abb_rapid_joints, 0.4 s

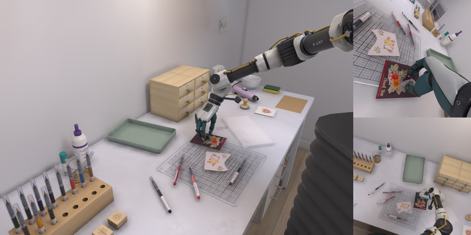R joints -20 66 67 117 -47 -80, 264 -590 37, -1 0 -100, 86 51 -1, 32, tips 15 23 125, 24 70 125, 6 71 125, -10 40 66, -21 39 59. Torso joints 417. Camera 582 357 648, -17 -87 -47, -98 19 0
MoveAbsJ [-20.2,65.8,66.9,117.1,-46.9,-79.5], vmax, fine, tool0;
g_MoveTo 32.2;
Set_thumb [15.3,23.1,124.6];
Set_index [23.6,70.0,125.4];
Set_middle [6.4,70.6,125.5];
Set_ring [-9.7,40.0,65.7];
Set_little [-20.9,39.2,59.3];
Set_torso [417.4];

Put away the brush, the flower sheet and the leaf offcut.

MoveAbsJ [-24.6,70.2,70.0,122.5,-44.3,-79.3], vmax, fine, tool0;
g_MoveTo 32.3;
Set_thumb [15.5,22.9,124.6];
Set_middle [6.4,70.2,125.4];
Set_little [-20.6,39.2,59.5];
